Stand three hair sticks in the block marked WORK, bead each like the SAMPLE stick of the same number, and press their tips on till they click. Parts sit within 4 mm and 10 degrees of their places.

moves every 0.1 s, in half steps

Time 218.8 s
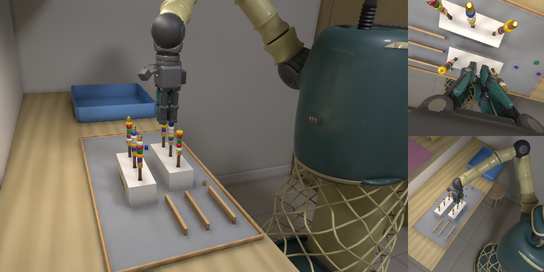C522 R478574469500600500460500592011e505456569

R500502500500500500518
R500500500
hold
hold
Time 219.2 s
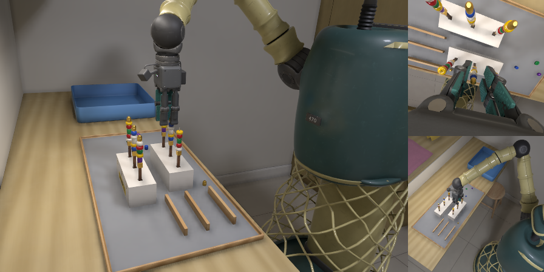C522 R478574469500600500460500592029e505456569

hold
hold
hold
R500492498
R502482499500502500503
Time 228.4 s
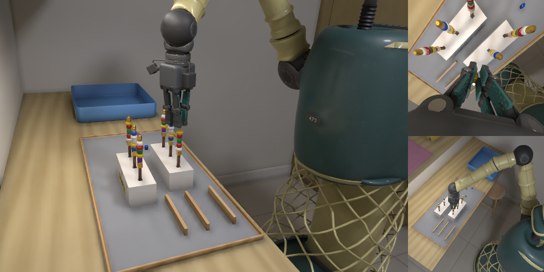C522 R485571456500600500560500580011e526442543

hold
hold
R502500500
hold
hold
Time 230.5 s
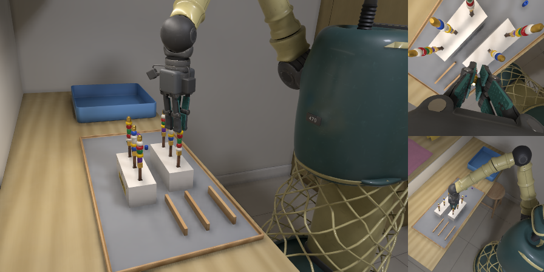C522 R485575456500600500560500580011e525442542

hold
R500506500
R500508500
R502510500
R500512500
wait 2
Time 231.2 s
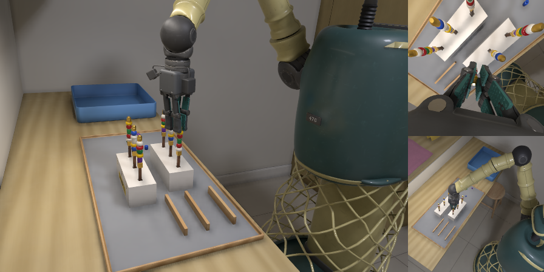C522 R485575456501600500560500580011e525443542

hold
hold
R502508500500500502518
R502504500
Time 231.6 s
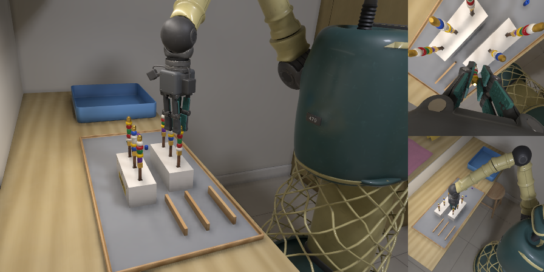C522 R485575456500600499560501580025e525443542

R500498502502500500500
hold
hold
hold
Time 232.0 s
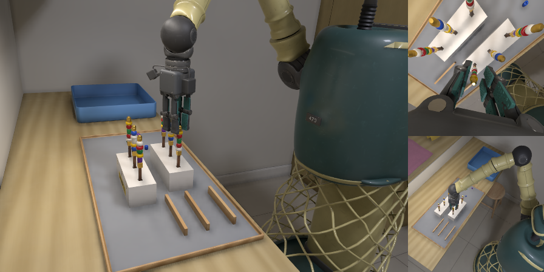C522 R485575456500600500560500580029e525442541

hold
hold
R502492499e498500508
R502482499
R500460500
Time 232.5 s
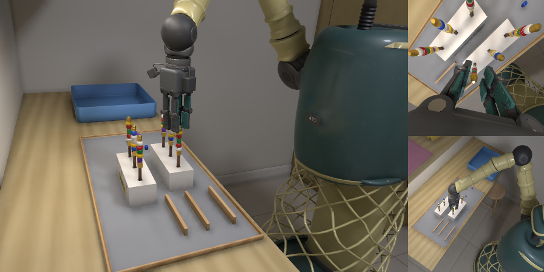C522 R485573456500600500560500580029e525442543

R498440501
R485426509e512486540
R469424517
R450440526
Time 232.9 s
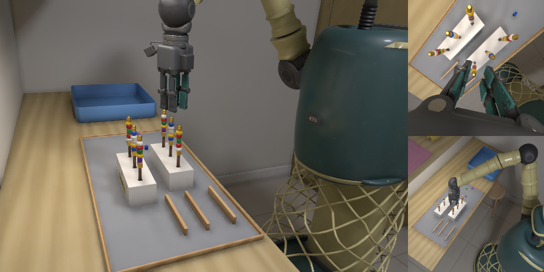C522 R482558458500600500560500580029e528439550

R443460531
R450476526
R463484522e486506521
R478490513
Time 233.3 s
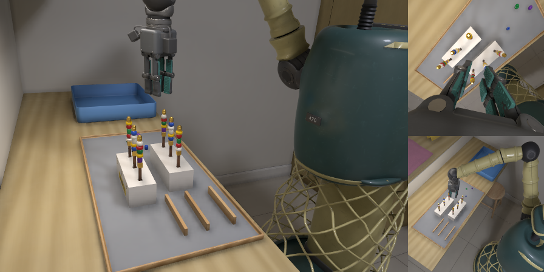C522 R472552464500600500560500580029e526440557

R490494506
hold
hold
R500500500
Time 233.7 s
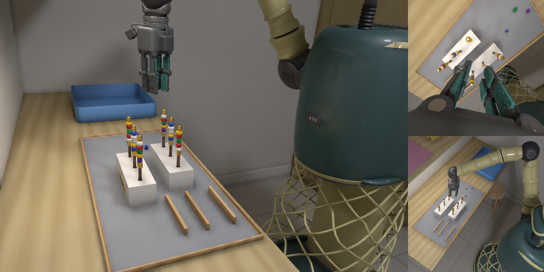C522 R470551464500600500560500580029e525440557

hold
hold
hold
hold
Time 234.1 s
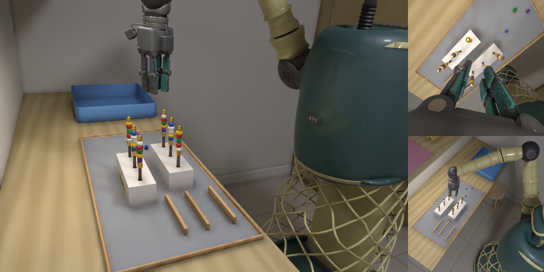C522 R470551465500600500560500580029e525440557

hold
hold
hold
hold
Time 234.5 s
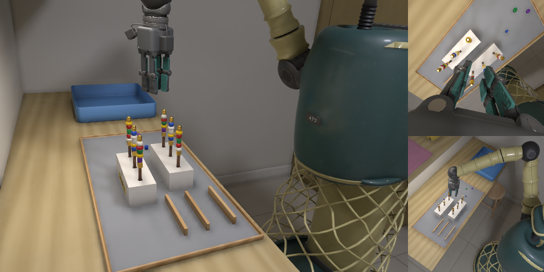C522 R470551465500600500560500580029e525440557

done
